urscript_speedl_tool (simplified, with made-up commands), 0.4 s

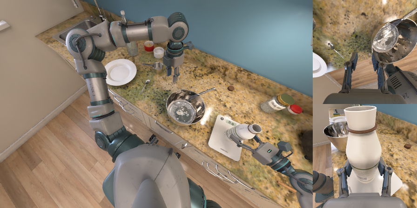R 386 505 89, -47 37 80, 86 -3 52, 64. L 80 421 360, 6 100 -8, 55 -10 -83, 40. Base. Camera 643, 0 90 43, 100 0 0

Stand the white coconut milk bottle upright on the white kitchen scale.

right: speedl(in_tool([-0.125, 0.005, 0.005, 0.02, 0.06, 0.06]), a=5)
right: rq_move(93)
left: speedl(in_tool([0.000, -0.001, -0.001, 0.00, 0.00, 0.00]), a=5)
left: rq_move(149)
set_base([0.000, 0.000, 0.000])
